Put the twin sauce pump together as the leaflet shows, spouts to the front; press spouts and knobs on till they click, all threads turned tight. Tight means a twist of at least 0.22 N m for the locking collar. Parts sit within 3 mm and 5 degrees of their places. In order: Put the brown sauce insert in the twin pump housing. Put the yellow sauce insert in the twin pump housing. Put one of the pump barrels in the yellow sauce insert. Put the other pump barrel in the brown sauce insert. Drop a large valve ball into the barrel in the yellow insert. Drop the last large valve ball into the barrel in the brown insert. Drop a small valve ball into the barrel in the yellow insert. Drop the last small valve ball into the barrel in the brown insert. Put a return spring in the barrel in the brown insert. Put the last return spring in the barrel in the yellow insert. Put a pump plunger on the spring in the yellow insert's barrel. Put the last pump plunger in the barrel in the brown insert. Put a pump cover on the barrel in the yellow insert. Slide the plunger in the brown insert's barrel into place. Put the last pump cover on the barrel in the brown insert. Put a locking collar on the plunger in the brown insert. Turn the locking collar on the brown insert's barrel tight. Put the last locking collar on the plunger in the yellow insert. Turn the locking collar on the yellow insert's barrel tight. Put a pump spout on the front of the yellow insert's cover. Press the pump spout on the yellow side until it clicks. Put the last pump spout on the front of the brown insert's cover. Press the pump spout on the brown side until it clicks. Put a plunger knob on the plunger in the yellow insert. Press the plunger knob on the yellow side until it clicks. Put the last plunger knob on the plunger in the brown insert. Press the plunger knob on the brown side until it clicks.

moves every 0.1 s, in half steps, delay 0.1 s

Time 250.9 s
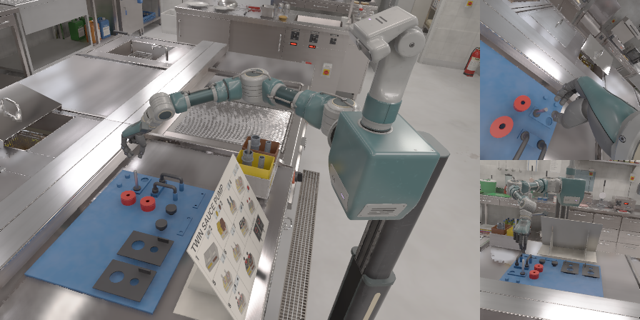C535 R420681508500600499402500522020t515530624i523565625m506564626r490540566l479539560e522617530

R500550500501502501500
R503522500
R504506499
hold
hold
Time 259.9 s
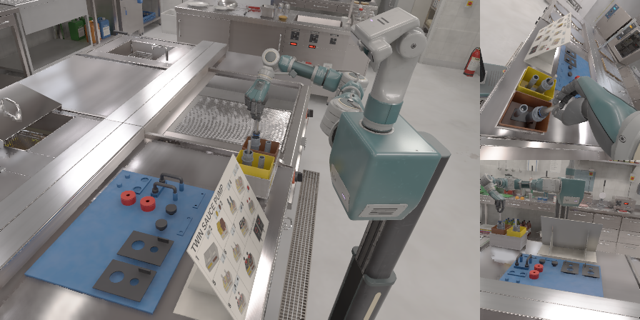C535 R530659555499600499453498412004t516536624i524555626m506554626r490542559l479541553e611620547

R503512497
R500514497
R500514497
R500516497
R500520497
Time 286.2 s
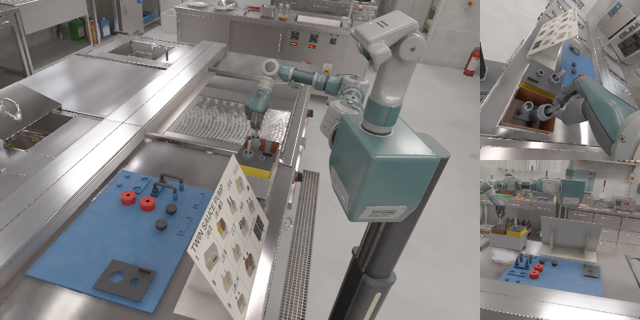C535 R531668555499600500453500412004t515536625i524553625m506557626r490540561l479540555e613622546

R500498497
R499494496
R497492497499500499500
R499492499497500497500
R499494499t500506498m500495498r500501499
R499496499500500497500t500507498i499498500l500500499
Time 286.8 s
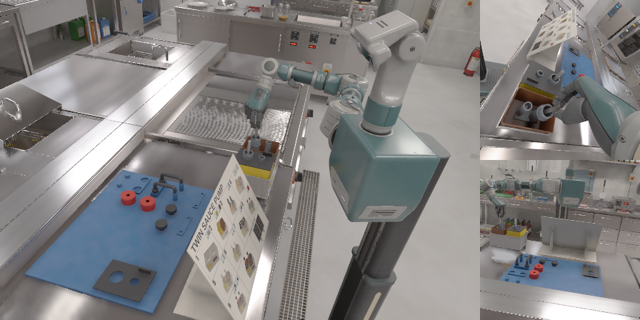C535 R531668555500600499453499412004t515536625i524553625m506557626r490541560l479540554e612621547

R500496497t500508498r500501498
R500496497l500501499
Ri500497499m500494498l500501499
Rr500500499
hold
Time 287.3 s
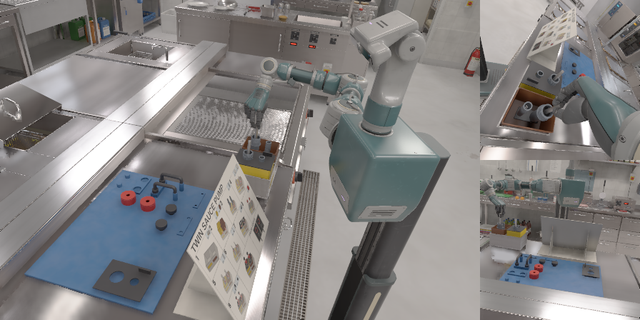C535 R531667555501600499453500412003t515537625i524553626m506557626r490542558l478541553e612621547

hold
R500500497499500501500t500511496i499496498m499493496r499501499l500500499
R500502497497498503500t500512496m499492496
R501502499499488504500t500510496i499498499m500493496r500501498l500500499
R501502499500474503500t500508497i499499500m500494497
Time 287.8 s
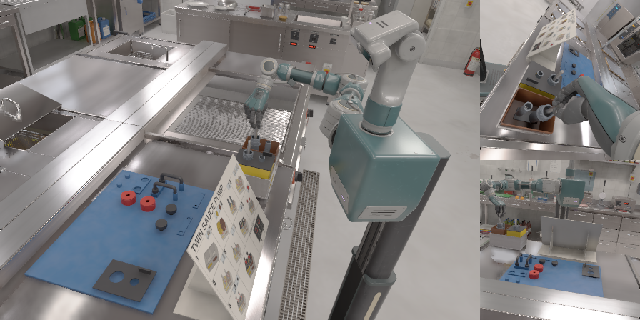C535 R530668555500600498454498411002t515537624i524552625m506556626r490543557l478541552e612621547

R499502499500466500500r500500499e466504512
R500502497500464497500
R500502497501466499500
R500504497500470500500i499496498
R500504497500492500500t498509497m500494497
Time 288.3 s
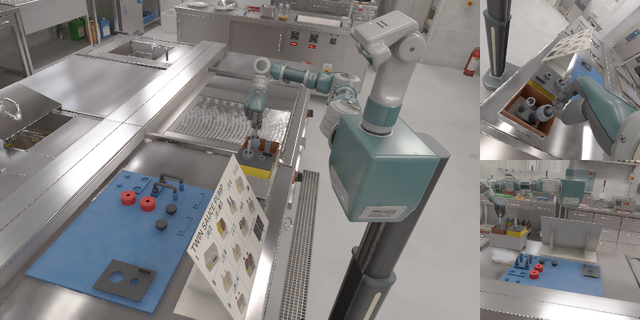C535 R530668555500600498484498401002t517538624i524553625m506556625r490543556l478541551e604621549

R501504499500518500500t497511496i499495498m500493497
R503504497500532500500i499496499
R503504497500536500500
R501506499500536500500
R501506499501532499500
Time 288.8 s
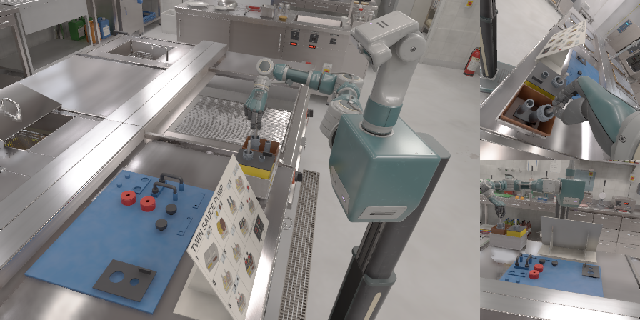C535 R530669555499600498465498406001t515538624i524552625m506556625r490543556l478541551e608622548

R501504499501522499500
R500502497500512500500
hold
hold
hold
R499504501497488497500
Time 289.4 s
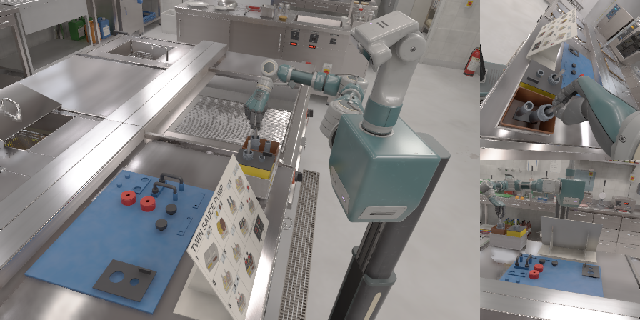C535 R530669555499600498454498411002t515538624i524552625m506556626r490543556l478541551e612622547

R499506504494474497500
R497508503496466499500
R499508499499468499500
R500508497501480499500
R501508496501494499500
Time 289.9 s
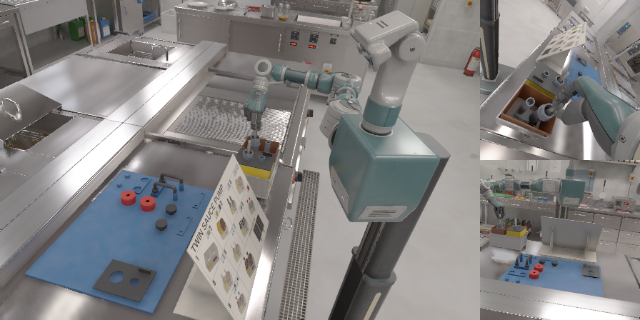C535 R530670556501600495473496404002t515538624i524552625m506556626r490543556l478541551e606621549

R503510497500512500500e504508499
R503510497500526500500e517512494
R503510500500534500500
R503508500500534500500
R501508499500524500500
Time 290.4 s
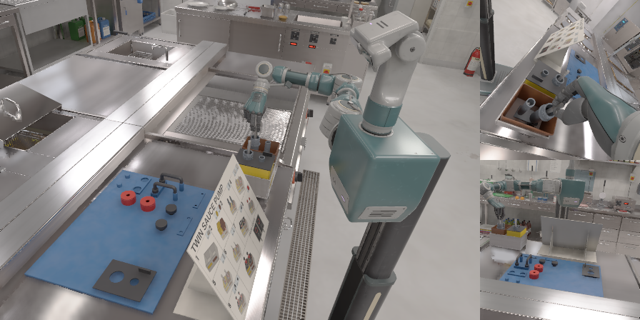C535 R530672555501600495463496407001t515538624i524552625m506557626r490543556l478541551e608622548

hold
hold
R501506499t501510497i499499500m500491496
hold
hold
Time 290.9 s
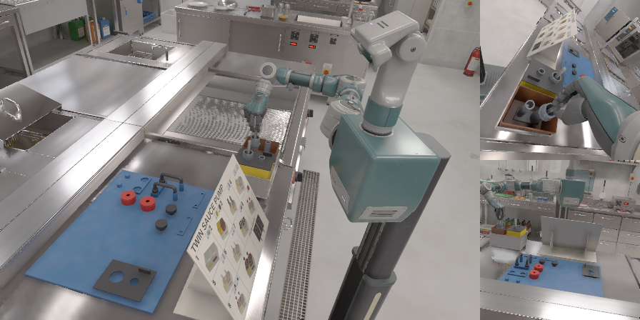C535 R530672555500600495454495411002t514538624i524552625m506557626r490543556l478541551e611623547

hold
hold
Rt500507498m500494497
Rt500502500i500499500m500498500
Rt500499500i500501500m500501500
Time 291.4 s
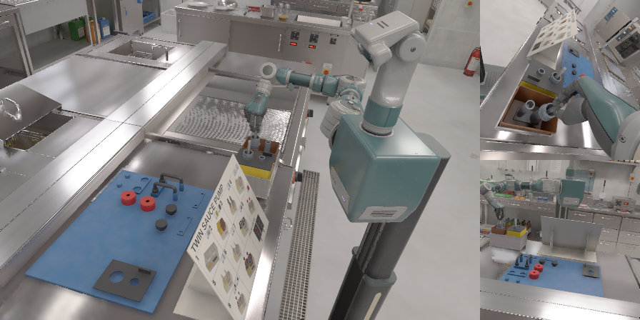C535 R530672555500600495454495411002t514537624i523552626m506557626r490543556l478541551e611623547

Rt500499500i500502500m500501500
Rt500498500i500503500m500502500
Rt500498500i500503500m500502500
Rt500493500i500510500m500506500r500499502l500500501
Rt501494500i500512499m500507499r500500504l501499504
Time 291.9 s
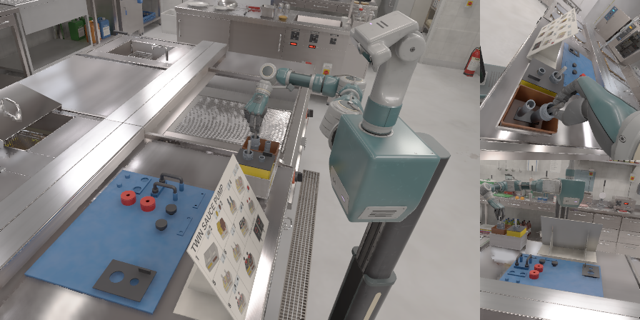C535 R530673555500600495454495412008t514535624i524555626m506560626r490543556l478541551e611623547

Rt501496500i500509499m500504499r500499504l500499503
Ri500503500m500501500r500497504l501498505
Ri500499501m500499500r500498504
Rr500498504l501499504
Ri500499500r500500502
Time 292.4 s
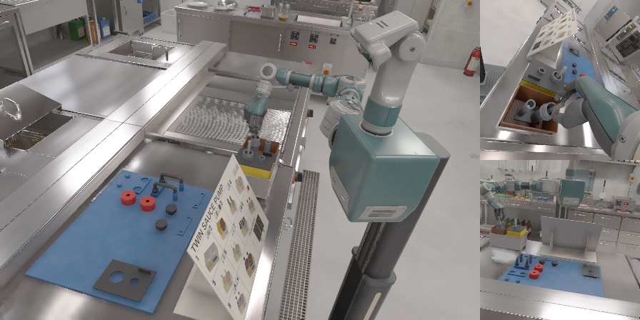C535 R530673555500600495453496412021t515529624i524565625m506565625r490540562l478539557e611623547

Rr500500502
hold
R500492497r500500502
R500474497
R499450496t500501500i500499500
R501422493t500505499i500497499m500497499r500501499l500500499
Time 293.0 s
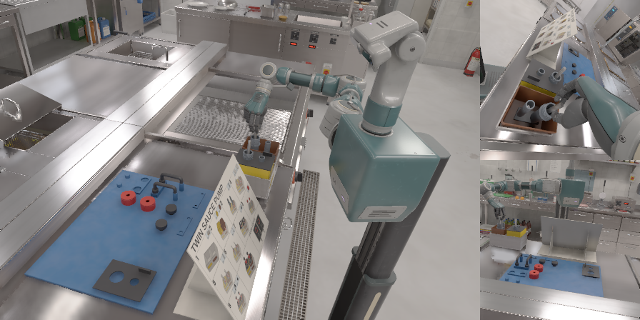C535 R530671555500600495453496412021t515529624i524564625m506565625r490540566l479539559e611622547

R505402486t500501500i500499500m500499500r500501500l500500501
R514394471
R522402457l500500501e508496497
R533418443e520504491
R537438436
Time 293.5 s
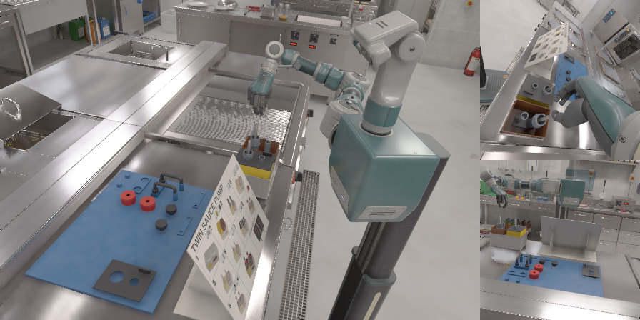C535 R533648551500600495453496412018t515531624i524563625m506564625r490541566l478539560e613620546

R536462440
R526482453499500499500
R512494473
hold
hold
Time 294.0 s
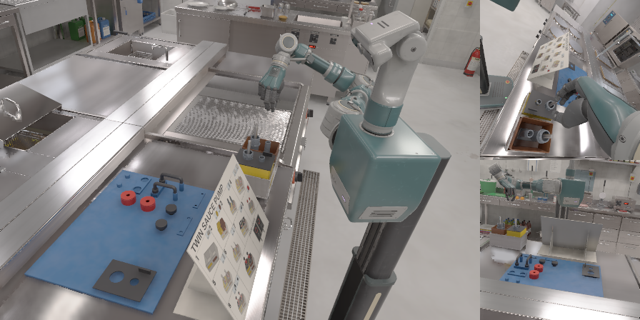C535 R541639539500600495453496412018t515530624i524563625m506564625r490541566l478539560e620621543

hold
hold
hold
Re492514503
Re485530504
R500500497e479542505
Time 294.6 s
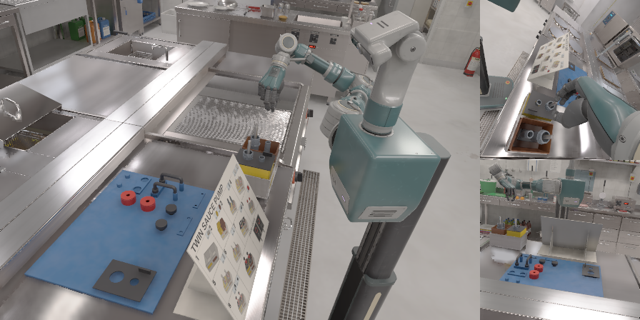C535 R540639539501600495453496412018t515530624i524563625m506564625r490541566l478539560e619622543

Re477544503
Re479544502
R500498497e479538502
hold
hold
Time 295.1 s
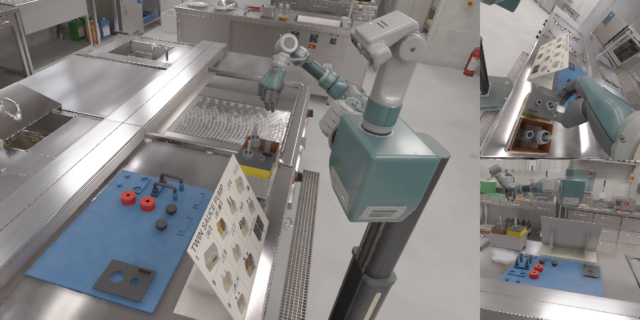C535 R541639538500600495453496412018t515530624i524563625m506564625r490541566l478539560e614633544

hold
B500500501
B500500508
B500500523
B500500542
B500500558
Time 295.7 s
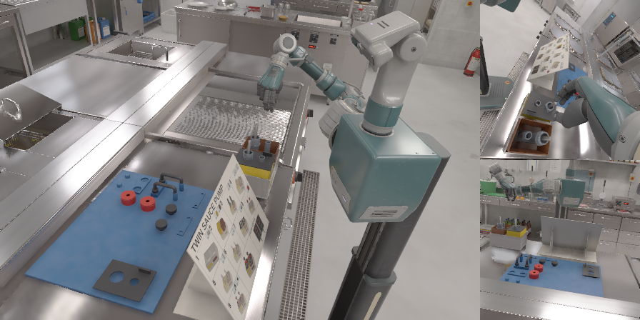C535 R538639537500600495455496411018t515530624i524563625m506564625r490541566l478539560e611633544

B500501567
B500501570
B500501568
B500501560
B500501547
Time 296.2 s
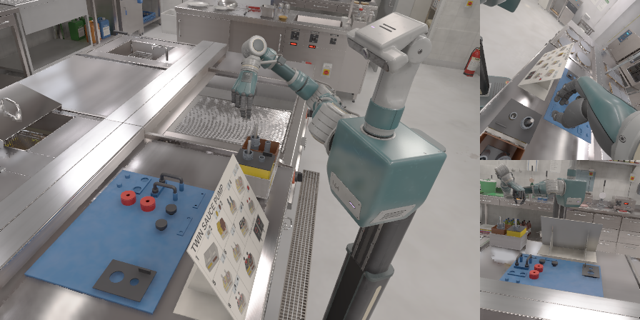C535 R515639520502600495477496403018t515530624i524563625m506564625r490541566l478539560e584633544

B500500530
B500500513
hold
hold
hold
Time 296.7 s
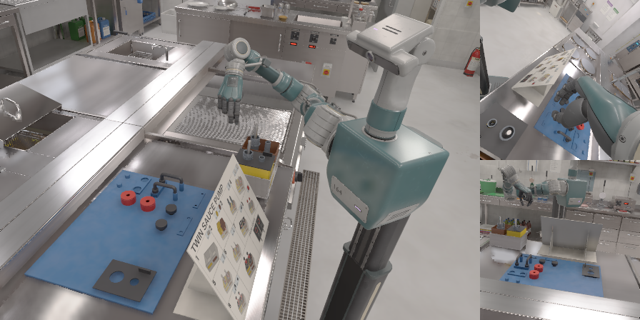C535 R506639511502600495486496401018t515530624i524563625m506564625r490541566l478539560e573633541

hold
hold
R490496479e496482504
R477494458500502500500e490470507
R462496433
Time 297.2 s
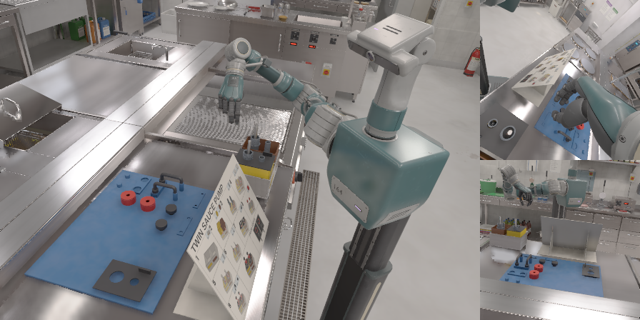C535 R506639511502600495486496401018t515530624i524563625m506564625r490541566l478539560e573632542

R451500416501504501500
R442506405501504501500
R442510402501504501500
R442512402501504501500
R443514400501504501500
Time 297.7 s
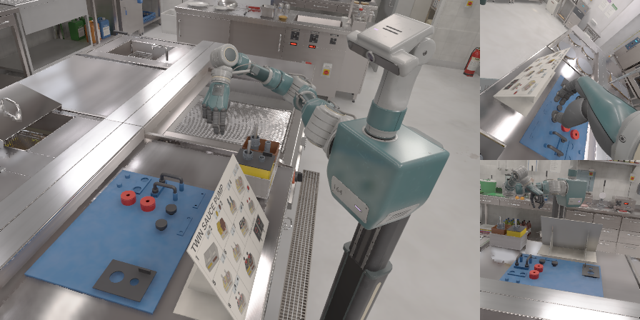C535 R494639491502600496484497401018t515530624i524563625m506564625r490541566l478539560e561625543

R443518400501504501500
R445522402500504503500
R443526403500504503500
R445530405500504503500
R445534405501504501500
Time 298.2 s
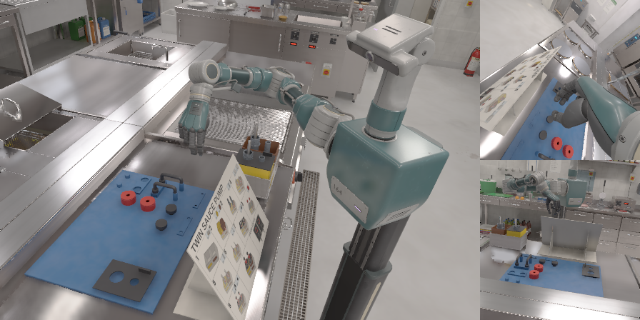C535 R479644466501600498481498402018t515530624i524563625m506564625r490541566l478539560e541617539

R446536406501504501500
R448542410501504501500
R449546412500504503500
R452552414500504503500e430488449
R452558417500504503500e433490446
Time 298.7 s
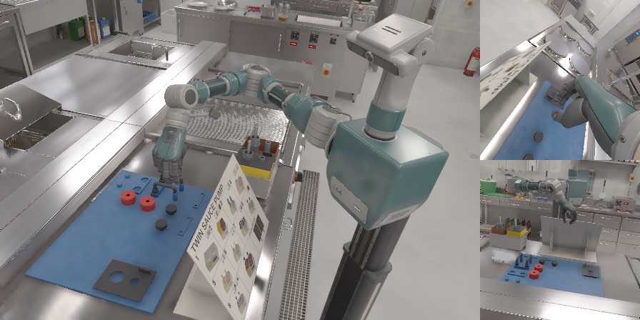C535 R464654443501600499478499403018t515530624i524563625m506564625r490541566l478539560e519613528

R455564420500504503500e435496443
R458572426501504501500e438504437
R462580433501504501500
R464586440
R471594450500504503500
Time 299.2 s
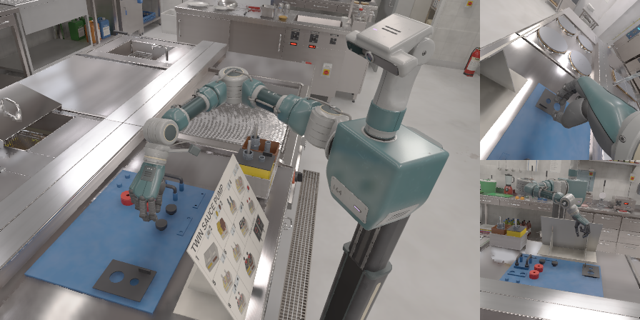C535 R452673422501600500475500403018t515530624i524563625m506564625r490541566l478539560e500613510

R477600458
R485602469e471534452
R490598479
R497580489
R501560496
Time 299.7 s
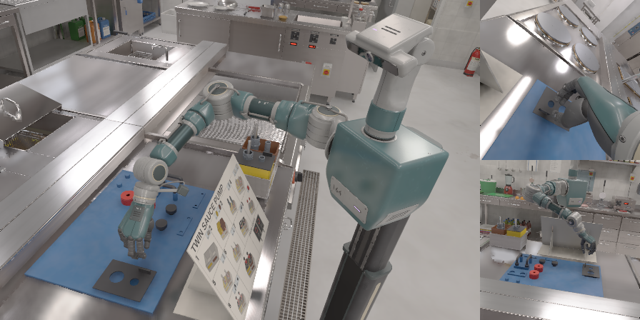C535 R446696414501600500473500404018t515530624i524563625m506564625r490541566l478539560e494620500

R501532499
hold
R503500497
hold
hold
hold
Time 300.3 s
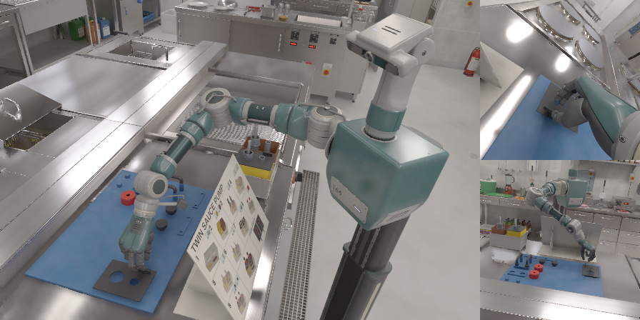C535 R446705413500600500473500404018t515530624i524563625m506564625r490541566l478539560e493624498

hold
hold
R507496501
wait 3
R500514500501500501500
R499528501
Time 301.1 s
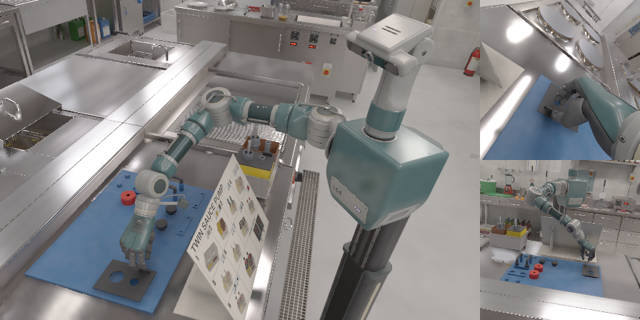C535 R446704413500600500473500404018t515530624i524563625m506564625r490541566l478539560e493624498

R500534503
R501532501499500501500
R503526500
R504520499
R504510499
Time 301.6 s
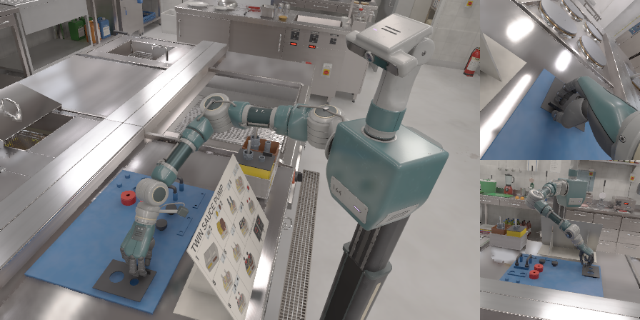C535 R445712414499600500473500404018t515530624i524563625m506564625r490541566l478539560e493628497

R504504499
hold
Rt500503500i500497500m500497500
Rt500505500i500495500m500495500
Ri500495500m500495500
Rt500504500i500495500m500495500
